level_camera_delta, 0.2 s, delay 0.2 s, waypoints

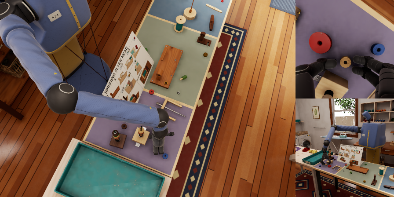R 99 1418 284, 0 100 -1, 10 -1 -100, 39, tips 0 -32 159, 15 30 160, -15 30 160. Base. Camera 1430, 3 93 36, 100 -3 0

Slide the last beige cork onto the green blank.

R499510500500500500501t500500500i500501500m500500500 B500500500
